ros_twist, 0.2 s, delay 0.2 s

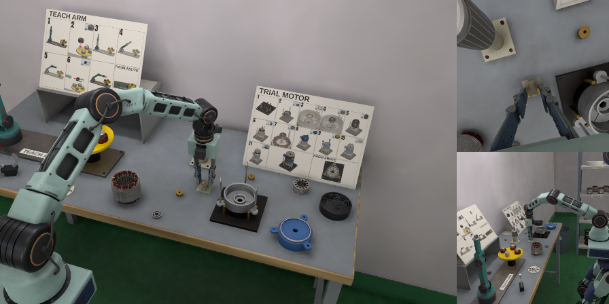R 625 -210 43, 0 -1 -100, 1 -100 1, 30. Base. Camera -420 -580 1057, 75 21 -63, 29 -96 3

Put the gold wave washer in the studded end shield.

twist: {linear: {x: -0.003, y: -0.002, z: 0.226}, angular: {x: 0.00, y: 0.00, z: 0.00}}
gripper: {position: 0.025}
cmd_vel: {linear: {x: 0.000, y: 0.000}, angular: {z: 0.00}}
